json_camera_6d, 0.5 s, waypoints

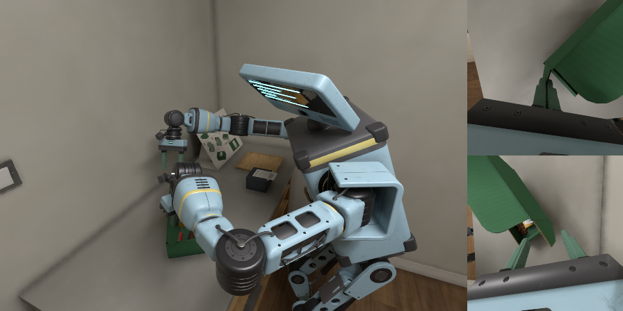R -263 51 1077, -5 100 8, -98 -7 20, 63. L -194 219 830, -29 80 53, 71 -20 68, 2. Base. Camera 754, -2 -90 -44
{"right": {"position": [-0.263, 0.051, 1.077], "rotation": [-0.207, 0.070, -0.976, -0.977, -0.071, 0.203], "gripper": 0.063}, "left": {"position": [-0.194, 0.219, 0.830], "rotation": [-0.646, -0.571, 0.507, 0.707, -0.197, 0.679], "gripper": 0.002}, "base": [0.000, 0.000, 0.000]}

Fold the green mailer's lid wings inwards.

{"right": {"position": [-0.263, 0.051, 1.077], "rotation": [-0.209, 0.070, -0.975, -0.976, -0.072, 0.204], "gripper": 0.063}, "left": {"position": [-0.194, 0.220, 0.826], "rotation": [-0.551, -0.617, 0.562, 0.786, -0.156, 0.598], "gripper": 0.000}, "base": [0.000, 0.000, 0.000]}
